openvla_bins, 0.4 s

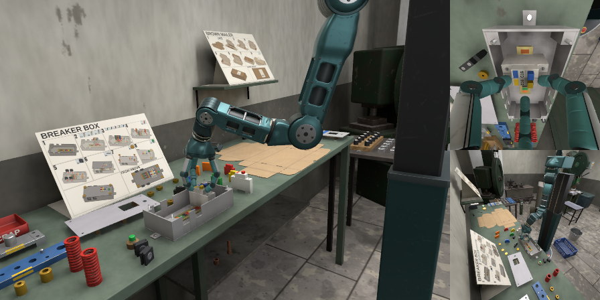R -88 113 922, -9 99 10, 35 13 -93, 45, tips 0 -35 151, 30 17 151, -20 12 148. Base. Camera 433, -6 -96 -27

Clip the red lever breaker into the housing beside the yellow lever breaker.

137 94 130 131 128 125 100 128 125 129 131 130 129 118 133 130 128 128 128
